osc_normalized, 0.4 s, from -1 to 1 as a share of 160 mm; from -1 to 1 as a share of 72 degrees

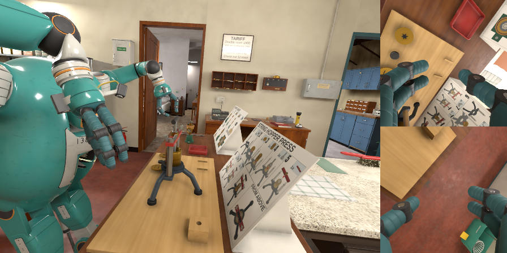R 391 -311 252, 43 -8 -90, 66 -65 37, 64, tips 0 -41 145, 12 40 146, -12 40 147. L 388 306 253, 43 7 -90, 77 50 40, 39, tips 0 29 146, 12 -28 146, -12 -28 146. Base. Camera 563 -615 395, -8 97 -22, 99 9 7

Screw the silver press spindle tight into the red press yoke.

[-0.009, -0.028, -0.005, 0.000, 0.000, 0.000, -0.02, 0.000, 0.000, 0.000, 0.000, 0.000, 0.000, 0.000, 0.000, 0.000, -0.001, 0.027, 0.004, 0.005, -0.002, 0.000, 0.38, 0.000, 0.000, 0.000, 0.000, 0.000, 0.000, 0.000, 0.000, 0.000, 0.000, 0.000, 0.000]
